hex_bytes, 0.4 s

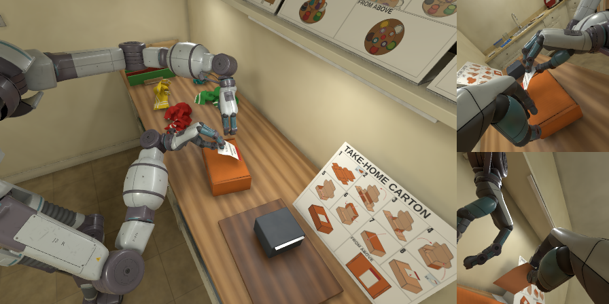R -22 627 670, 90 41 -16, 40 -91 -7, 0, tips 21 49 152, 30 64 154, 5 68 153. L 3 663 813, 0 100 -1, -26 1 97, 24, tips 22 -36 153, 30 -80 155, 6 -80 155. Base. Camera 1659, 1 70 71, 100 -2 0

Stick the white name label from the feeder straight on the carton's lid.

7EB5E888D7FB7FB809FFF8008008008008008008008008007E27D27FF800800800CCE800800800800800800800800800800800800
